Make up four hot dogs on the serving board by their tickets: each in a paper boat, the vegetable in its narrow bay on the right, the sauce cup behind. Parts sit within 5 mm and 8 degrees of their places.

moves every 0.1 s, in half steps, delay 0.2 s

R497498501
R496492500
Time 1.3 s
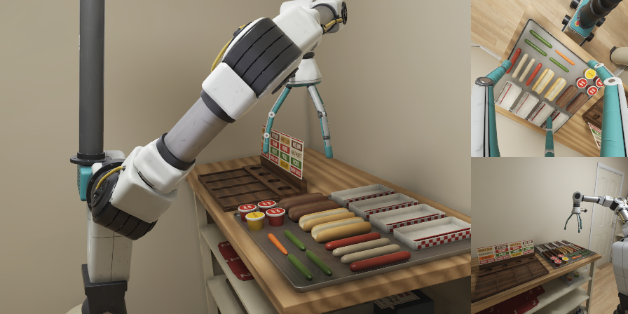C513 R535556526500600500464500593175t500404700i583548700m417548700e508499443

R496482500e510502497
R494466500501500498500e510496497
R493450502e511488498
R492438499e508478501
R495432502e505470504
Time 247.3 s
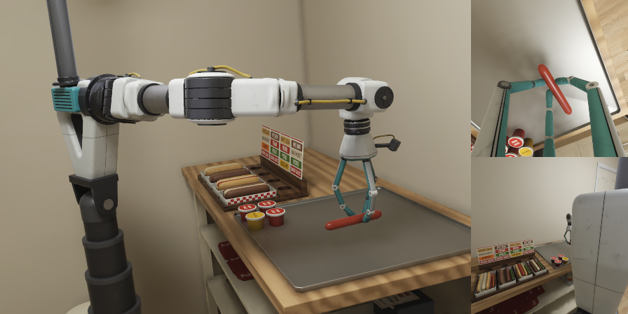C513 R564599524500600500429500429022t500484698i517510699m486507698e483516484

Rt500503499i488492496m508501498
hold
R493488508t500505499i488493497m507496498
R488474521
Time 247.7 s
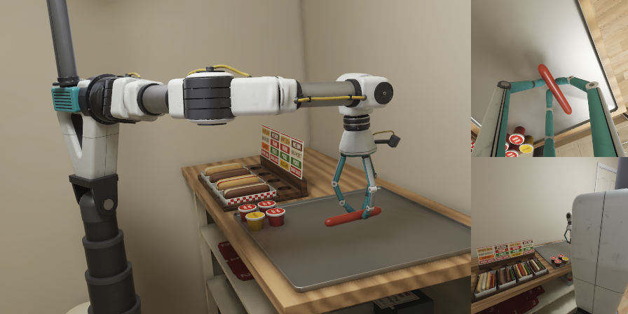C513 R564598524500600500429500429022t500484698i517510699m487507698e483516484

R477464545e507506505
R462464571e507508505
R449474594i489492496m507500498
R440482612501500498500
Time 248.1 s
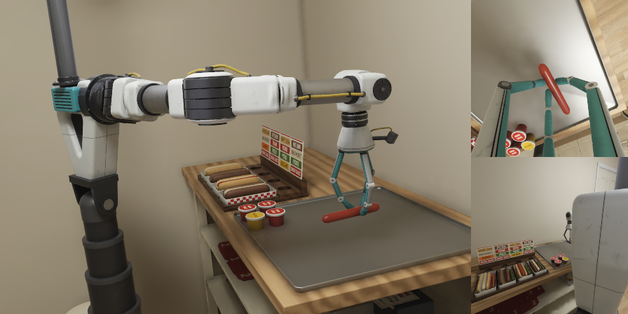C513 R562595528500600500429500429020t500484698i517510700m487505698e483517484

R431488624501500496500
R429492629
R429494631502500494500m507501498
R429494629502500494500
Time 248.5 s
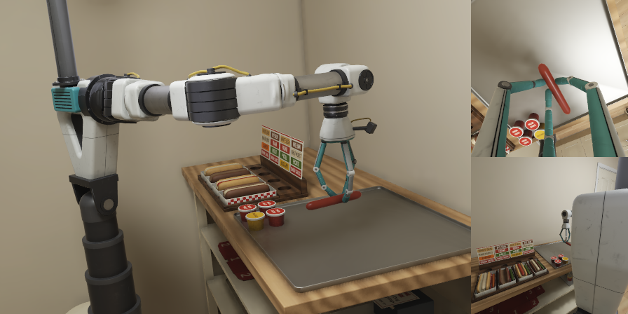C513 R553592546502600500429501429020t500484698i517510700m487505698e485517486

R429494629502500494500
R429494629504500495500
R429496629504500495500
R429494631
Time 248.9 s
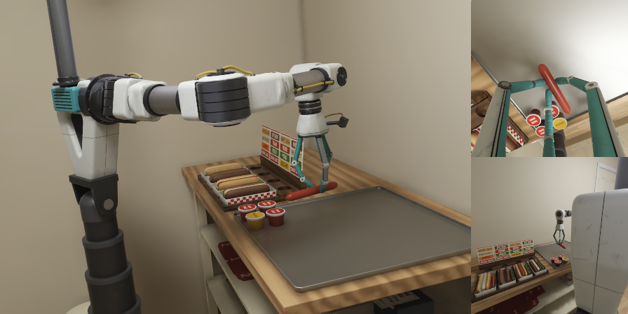C513 R542592567505600501429504429020t500484698i517510700m487505698e492519492

R429494631502498494500i489492496m507502498
R429494629502498494500
R429494629502500494500e561514587
R429494629502500494500i488493496m506498498
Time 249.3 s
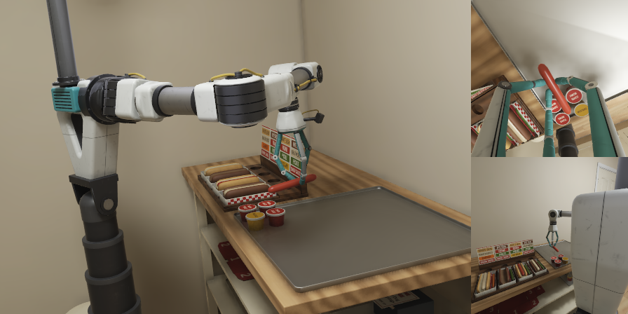C513 R532591588508600502430507429020t500485698i518510700m488506698e501522504

R429494629502500494500
R429494629502498494500
R429494629502500494500
R429494629502500494500
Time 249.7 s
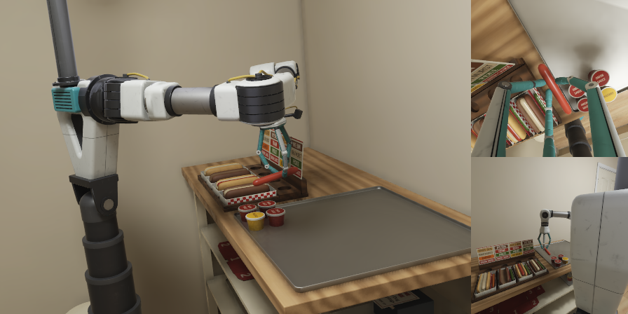C513 R521591609511599503430510429020t500485698i517510700m487505698e512524521

R429494629502500494500
R429496629503500493500
R429496629e518504644
R429496629503500493500
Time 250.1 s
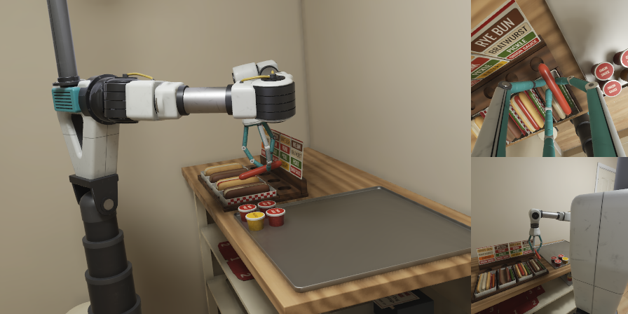C513 R511591630514599504431513429020t500485698i517510700m487505698e518527545

R429494629503498493500
R429494629
R429496629504498495500
R430498627502500494500i489492496m507500498
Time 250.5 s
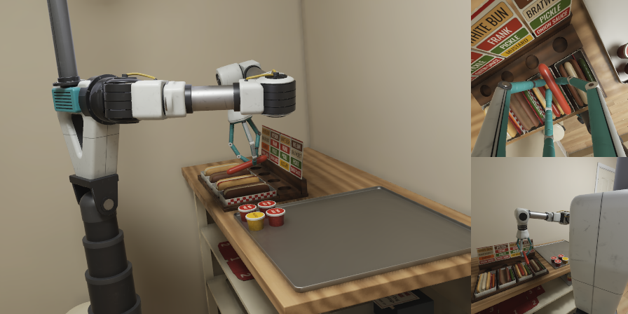C513 R500590651518598505432516429020t500485698i517510700m487505698e519527569

R435506619
R440516606501500496500
R455526579
R471532549
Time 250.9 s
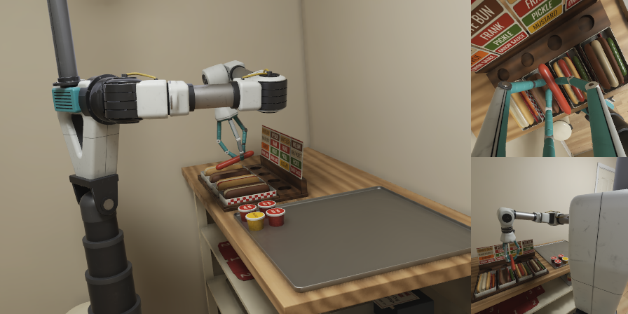C513 R490591672521598505432518429020t500485698i518510700m488505698e514528592

R484530524
R493524508
R495514502
R497506501
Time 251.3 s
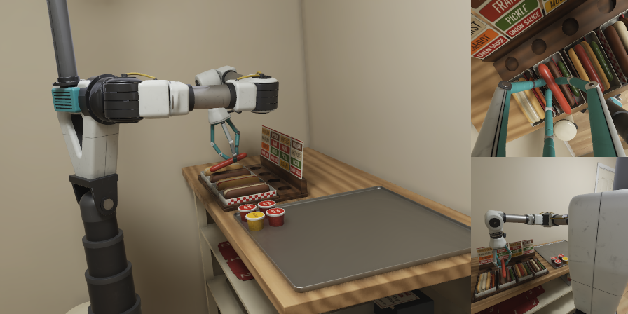C513 R485596680521598506432519429020t500485698i518510700m488505698e512530598

hold
hold
hold
hold
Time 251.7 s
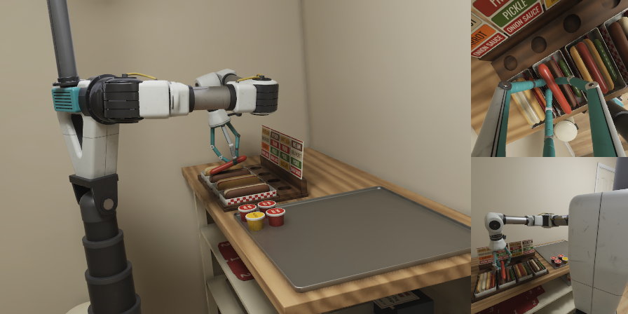C513 R485597681521598506432519429020t500485698i518510700m488505698e512531598

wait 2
R496510500499498502500
R496522500i489492496m507501498
R496530499
R498528499497498501500
R496518499i488494496m506498498
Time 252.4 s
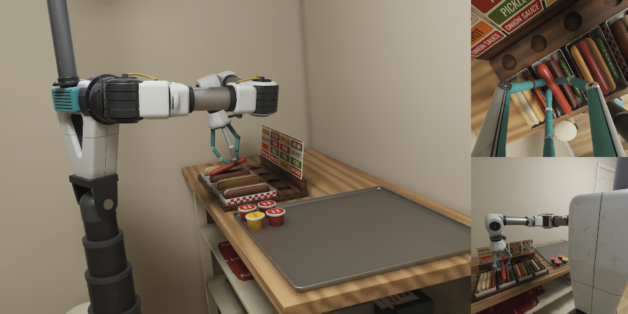C513 R485600681520598506433518428020t500485698i518510700m488506698e511532598

hold
R496502500500500500500
hold
hold
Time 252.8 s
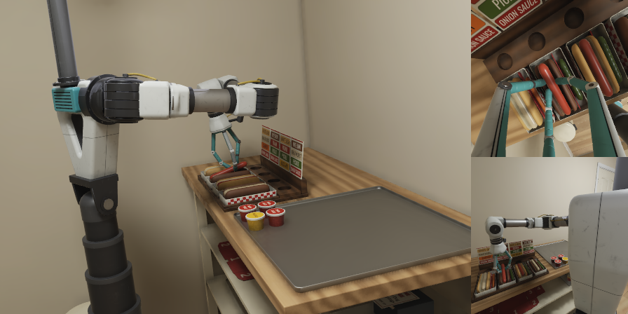C513 R485603680520598505433517428020t500485698i517511700m487505698e511534598

hold
Rt500502499i494496498m503500499
Rt500501500i500500501m500500501
Rt500499500i501500500m499501500
Rt500498500i501501500m499501500
